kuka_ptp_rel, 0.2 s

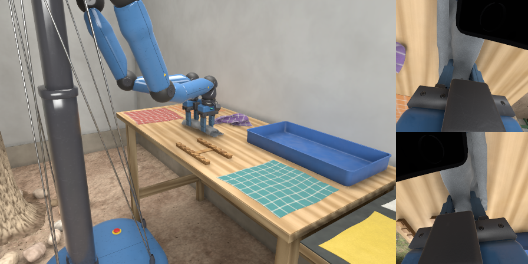R joints -21 19 75 2 -93 -74, 521 -43 29, 0 3 -100, 100 8 0, 38. L joints -17 15 81 2 -95 -68, 511 79 29, 0 -3 -100, -100 -8 0, 38. Torso joints 735. Base. Camera -261 -1164 478, 52 79 -32, 84 -54 1

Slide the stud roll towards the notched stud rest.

R: PTP_REL {A1 0.01, A2 -0.12, A3 0.24, A4 0.01, A5 -0.07, A6 -0.01}
R: GRIP(28.1)
L: PTP_REL {A1 -0.07, A2 -0.08, A3 0.18, A4 -0.03, A5 -0.07, A6 0.06}
L: GRIP(28.4)
SET_base({forward -1.1, left -9.1, turn_left 0.01})
